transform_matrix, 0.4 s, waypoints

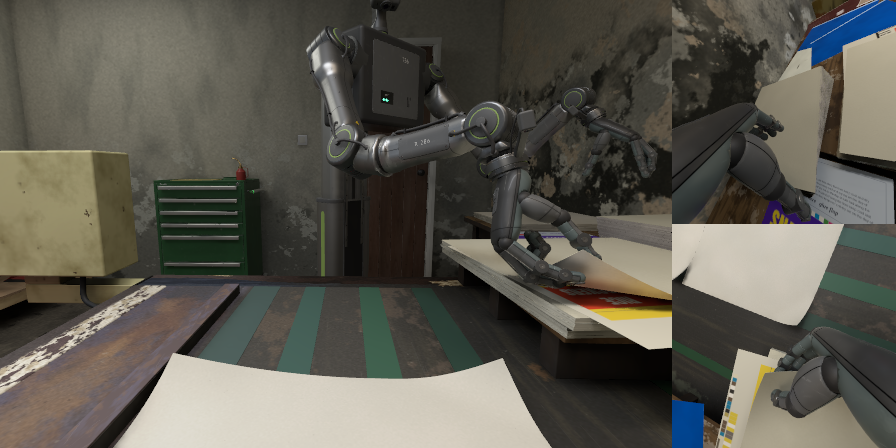R 807 -446 169, 79 25 -55, -37 -52 -77, 18, tips 18 35 148, 29 71 149, 7 71 149, -12 48 79, -26 47 71. L 729 265 295, 0 0 -100, -100 0 0, 114, tips 18 13 147, 25 -124 148, 5 -124 149, -15 -125 145, -33 -123 122. Camera 923 -1018 306, -72 67 -16, 68 73 0
right matrix: 0.482 -0.371 0.794 0.807 -0.814 -0.525 0.249 -0.446 0.324 -0.766 -0.555 0.169; gripper: 0.018; thumb: 0.018 0.035 0.148; index: 0.029 0.071 0.149; middle: 0.007 0.071 0.149; ring: -0.012 0.048 0.079; little: -0.026 0.047 0.071
left matrix: 0.000 -1.000 -0.002 0.729 -1.000 0.000 0.001 0.265 -0.001 0.002 -1.000 0.295; gripper: 0.114; thumb: 0.018 0.013 0.147; index: 0.025 -0.124 0.148; middle: 0.005 -0.124 0.149; ring: -0.015 -0.125 0.145; little: -0.033 -0.123 0.122

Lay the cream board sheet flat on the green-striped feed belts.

right matrix: 0.482 -0.371 0.794 0.807 -0.814 -0.524 0.250 -0.444 0.323 -0.767 -0.555 0.173; gripper: 0.003; thumb: 0.018 0.043 0.148; index: 0.029 0.061 0.149; middle: 0.007 0.063 0.149; ring: -0.012 0.048 0.078; little: -0.025 0.047 0.071
left matrix: 0.000 -1.000 -0.002 0.729 -1.000 0.000 0.001 0.265 -0.001 0.002 -1.000 0.294
